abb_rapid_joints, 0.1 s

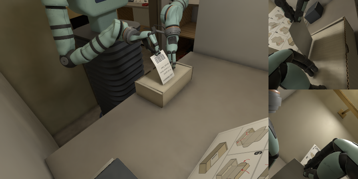R joints 4 16 -29 126 125 63 -151, 460 -141 1016, 71 -2 -71, 71 -4 71, 0, tips 13 30 103, 17 37 104, 2 38 103. L joints 57 25 -66 91 59 -61 43, 465 -57 922, 4 -5 -100, -63 78 -7, 30, tips 13 -18 105, 17 -61 105, 4 -61 105. Torso joints 335. Base. Camera 775 -571 1286, -57 52 -63, 74 66 -12
T_ROB_R: MoveAbsJ [3.7,15.5,-29.3,126.2,125.2,63.0,-150.6], vmax, fine, tool0;
T_ROB_R: g_MoveTo 0.0;
T_ROB_R: Set_thumb [12.7,30.5,103.2];
T_ROB_R: Set_index [17.5,37.2,103.8];
T_ROB_R: Set_middle [2.4,38.5,103.1];
T_ROB_L: MoveAbsJ [57.4,25.3,-66.1,91.2,58.9,-60.6,43.1], vmax, fine, tool0;
T_ROB_L: g_MoveTo 29.9;
T_ROB_L: Set_thumb [12.6,-18.5,104.7];
T_ROB_L: Set_index [17.5,-60.8,105.2];
T_ROB_L: Set_middle [3.7,-61.1,105.5];
Set_torso [334.6];
Set_base [0.0,0.0,0.0];

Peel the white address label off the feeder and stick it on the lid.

T_ROB_R: MoveAbsJ [6.0,17.6,-28.4,124.7,129.3,62.0,-149.7], vmax, fine, tool0;
T_ROB_R: Set_thumb [16.0,54.2,92.2];
T_ROB_R: Set_index [14.2,19.6,93.1];
T_ROB_R: Set_middle [4.1,31.9,99.4];
T_ROB_L: MoveAbsJ [56.6,25.0,-66.3,90.6,57.5,-59.4,42.7], vmax, fine, tool0;
T_ROB_L: g_MoveTo 33.9;
T_ROB_L: Set_thumb [14.8,-14.2,106.0];
T_ROB_L: Set_index [17.5,-60.6,105.1];
T_ROB_L: Set_middle [3.6,-61.6,105.5];
Set_base [0.1,-0.1,0.0];
